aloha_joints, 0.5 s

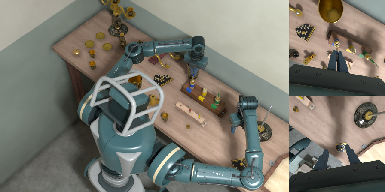R joints 101 62 -82 104 -80 106 -12, 432 -309 1082, 0 0 -100, 83 -56 0, 49. L joints 103 10 -91 58 100 -98 -120, 564 57 1070, -1 0 -100, 22 -98 0, 5. Torso joints 392. Base. Camera -474 -605 2559, 41 41 -81, 68 -73 -2
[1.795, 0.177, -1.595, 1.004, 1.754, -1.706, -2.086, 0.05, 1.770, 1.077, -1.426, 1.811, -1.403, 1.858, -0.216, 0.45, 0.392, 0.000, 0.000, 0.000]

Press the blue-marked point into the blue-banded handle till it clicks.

[1.788, 0.167, -1.597, 0.975, 1.742, -1.700, -2.106, 0.00, 1.770, 1.077, -1.426, 1.811, -1.403, 1.858, -0.216, 0.45, 0.392, 0.000, 0.000, 0.000]
